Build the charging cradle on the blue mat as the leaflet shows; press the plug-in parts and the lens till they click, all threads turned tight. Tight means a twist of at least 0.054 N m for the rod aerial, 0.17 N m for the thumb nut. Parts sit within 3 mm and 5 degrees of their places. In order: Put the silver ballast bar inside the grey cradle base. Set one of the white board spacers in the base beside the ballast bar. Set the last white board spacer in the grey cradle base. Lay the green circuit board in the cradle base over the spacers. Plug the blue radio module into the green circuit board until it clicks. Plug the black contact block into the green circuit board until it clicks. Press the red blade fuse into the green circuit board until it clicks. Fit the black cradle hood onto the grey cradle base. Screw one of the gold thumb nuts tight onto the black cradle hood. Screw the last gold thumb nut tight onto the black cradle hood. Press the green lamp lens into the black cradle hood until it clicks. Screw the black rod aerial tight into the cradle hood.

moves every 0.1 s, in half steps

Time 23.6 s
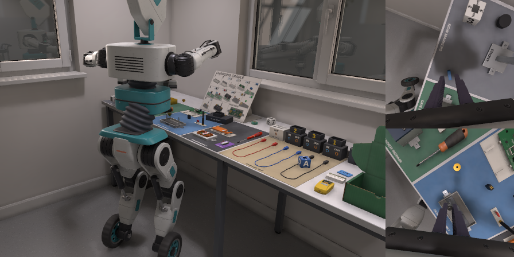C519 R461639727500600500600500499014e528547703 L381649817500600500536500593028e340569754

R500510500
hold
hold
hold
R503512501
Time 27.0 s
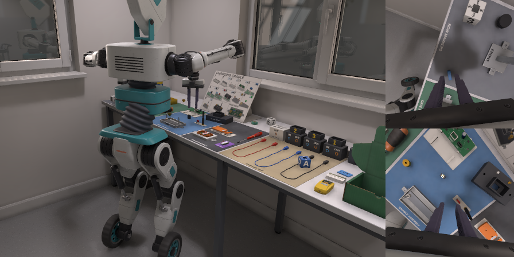C519 R505636721499600500598501480033e557544672 L380649817500600500536500593028e340569754

R625504478499514498500e541508408
R624502476501514497500
R623502475501514497500
R622504473499514498500
R621504471499514498500
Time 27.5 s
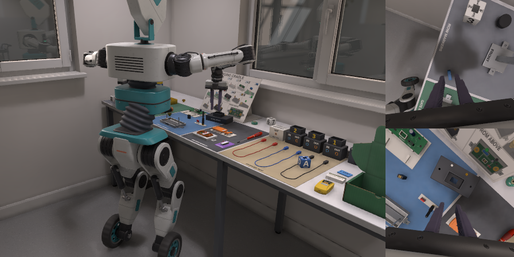C519 R540637714500600500594501467033e566548647 L380649817500600500536500593028e340569754

R621502467499512498500
R621502464499512498500e503508441
R620504462500514500500
R620502462499514498500
R618504459499514498500
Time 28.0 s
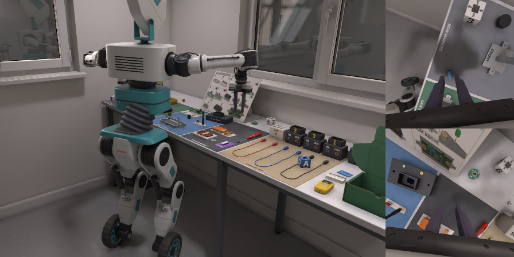C519 R574637704499600500590501455033e568552632 L380649817500600500536500593028e340569754

R617502457501514497500
R618502454501514497500
R618504454499512498500e499502498
R618504454499512498500e501496516
R616506456499514498500
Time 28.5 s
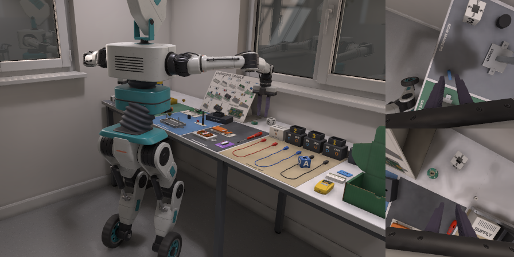C519 R606638691499600500583501444033e568553630 L380649817500600500536500593028e340569754

R609520460501514497500
R594540465501514497500
R558554480501512497500
R523558495
R504538502499502498500
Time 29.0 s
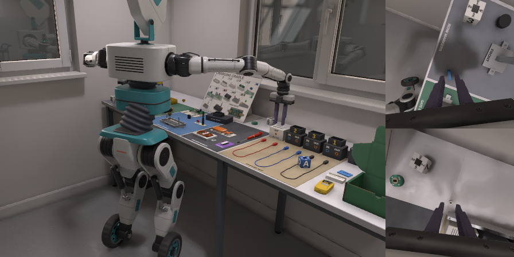C519 R626649683499600500577501436033e568560641 L381649817500600500536500593028e340570754

hold
hold
hold
R502522499
R504542495
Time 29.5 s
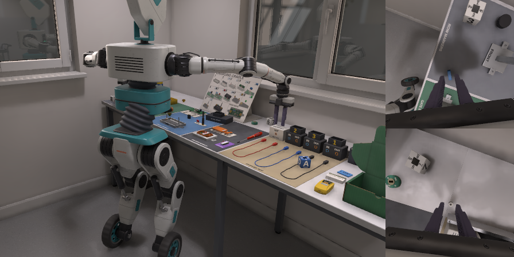C519 R626653683500600500576500435033e568562643 L380649817500600500536500593028e340570754

R503540498
R502528499
R500514500
hold
R500500500
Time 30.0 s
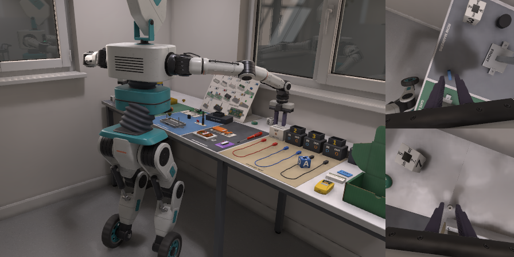C519 R627659683500600500576500435033e567566645 L380649817500600500536500593028e340570754

R500500500500500500476
hold
hold
hold
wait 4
R500468500500496500504
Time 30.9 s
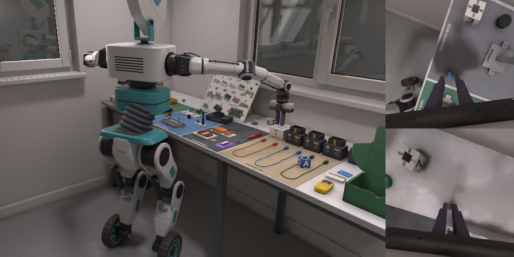C519 R627659683500600500576500435014e567566645 L380649817500600500536500593028e340570754

R498434501500490500500
R485406502500472500500
R467400504500456500500
R436430507500454500500
R406470512498456501500
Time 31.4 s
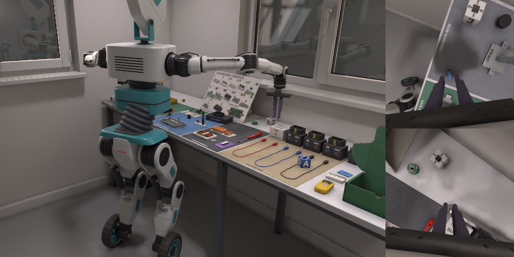C519 R619638684501600500592499460014e568555631 L380649817500600500536500593028e340570754

R389490515498456501500e493492443
R379494517499456503500
R372496519500454504500
R374496518499454503500
R374496518499454503500
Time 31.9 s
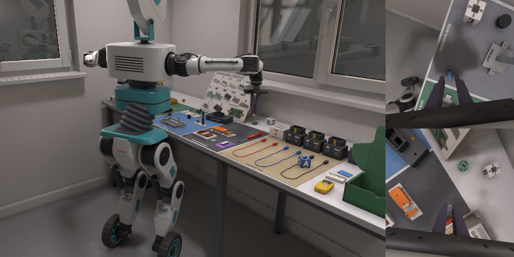C519 R587635689502600500600498502014e566556617 L380649817500600500536500593028e341569754

R371496517499454503500
R373496516499454503500
R374496518498454504500
R372498519498454504500e508484540
R371498517499454503500e507474550
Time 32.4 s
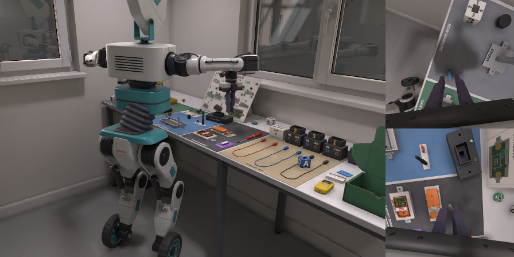C519 R552634694501600500589499545014e566554621 L381649817500600500536500593028e341569754

R373496516499454503500
R374494518499454503500
R372496519499454503500
R372496519499456503500
R371496517499456503500e479468624
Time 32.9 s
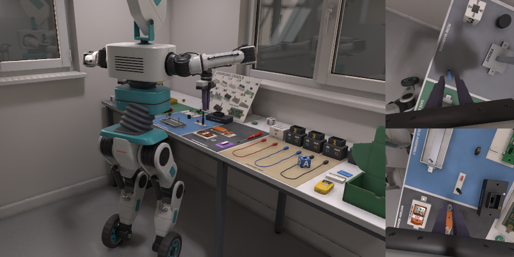C519 R518632699502600500562499579014e566546645 L380649817500600500536500593028e340569754

R371496517499454503500e466468630
R372498519499452503500e450478635
R374502518498452504500e436488632
R400524513499456503500
R434552508499460503500
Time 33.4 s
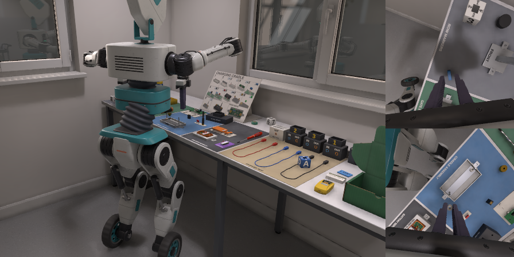C519 R485633703502600500522500598014e552541680 L380650817500600500536500593028e341569754

R467550504499472503500
R489530502
R498512501501498502500
R500504500
hold
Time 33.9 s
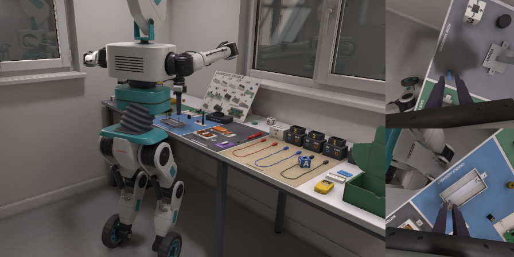C519 R481641703500600500509500600014e549546686 L381649817500600500536500593028e341569754

hold
R500514500
R497526499
R497522499
R500514500
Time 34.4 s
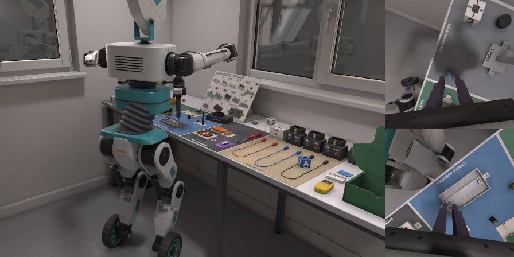C519 R481645703500600500509500600014e549549687 L380649817500600500536500593028e341569754

hold
R500502500
hold
hold
R500524500
R500546500
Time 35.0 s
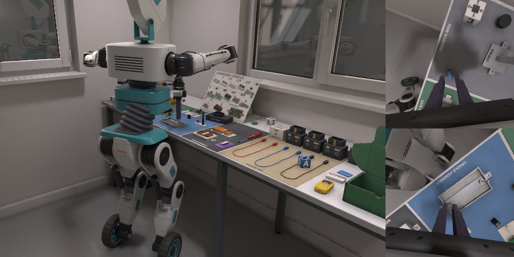C519 R481649703500600500509500600014e549551687 L380649817500600500536500593028e341569754

R500548500
R500538500500500500510e494520509
R500522500500500500508
hold
hold
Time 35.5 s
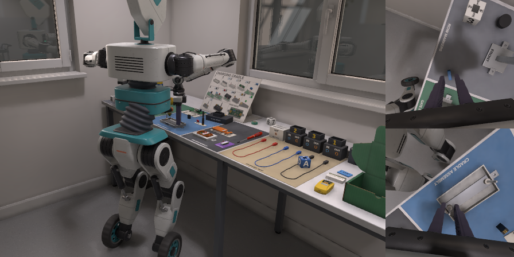C519 R481656703500600500509500600024e547556689 L380649817500600500536500593028e340569754

hold
hold
hold
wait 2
R500474500
R501444502500502500500
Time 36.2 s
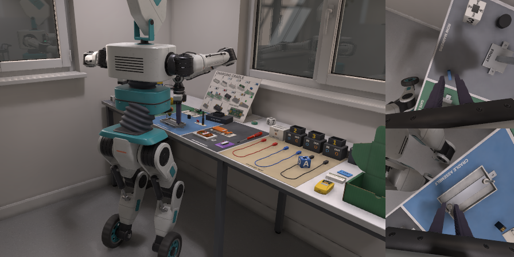C519 R481652703500600500510500600022e548555689 L380649817500600500536500593028e340569754

R505416511500508500500
R509404525500516500540
R523432559500524500540e505458482
R535472594498530501540e498482497
R541494611498530501540
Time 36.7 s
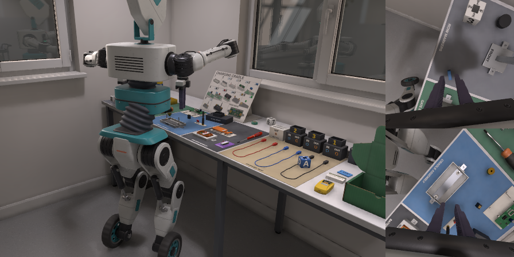C519 R487635719500600500530500595039e550544684 L380649817500600500536500593028e340569754

R543500614500528500540
R542502613502528499523
R544502612502528499500
R544502612502526499500
R543502614502526499500
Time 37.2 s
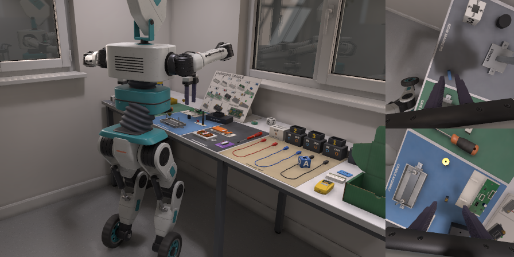C519 R499635750499600499554501584072e544548691 L380649817500600500536500593028e340569754

R543504614502528499500
R541508611503528498500
R537522600503528498500
R534536588501528497500
R522550557502522499500
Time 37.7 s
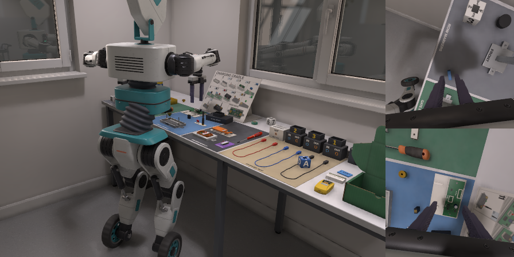C519 R509641777499600499574502567072e527558705 L380649817500600500536500593028e340569754

R508556524503514498500
R504540507
hold
hold
R500502500
